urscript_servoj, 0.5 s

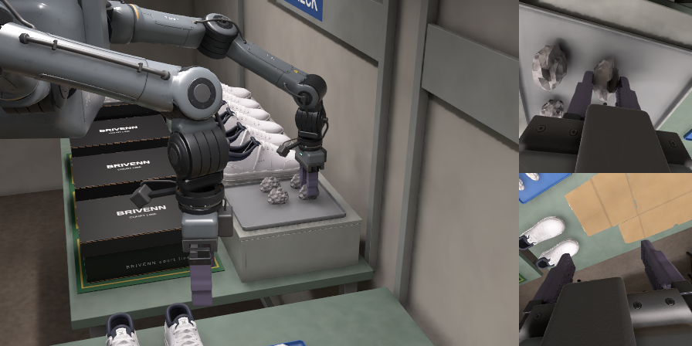R joints 2 117 -13 122 -66 17 122, 331 -489 434, 0 0 -100, 0 -100 0, 94. L joints 77 33 -111 54 -61 7 133, 578 357 172, 0 0 -100, 31 -95 0, 34. Torso joints 681. Base. Camera 391 -1358 1004, 3 91 -42, 100 -3 0
servoj([0.0315, 2.0440, -0.2348, 2.1248, -1.1508, 0.2987, 2.1252]) # right
rq_move(0) # right
servoj([1.3472, 0.5781, -1.9438, 0.9395, -1.0561, 0.1286, 2.3129]) # left
rq_move(162) # left
set_torso([0.681])
set_base([0.000, 0.000, 0.0000])

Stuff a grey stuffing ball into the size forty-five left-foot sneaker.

servoj([0.0284, 2.0420, -0.2344, 2.1247, -1.1494, 0.2958, 2.1258]) # right
servoj([1.4946, 0.6802, -1.9164, 1.1338, -1.1862, 0.1100, 2.3673]) # left
rq_move(173) # left
set_torso([0.683])
set_base([0.000, 0.000, -0.0001])
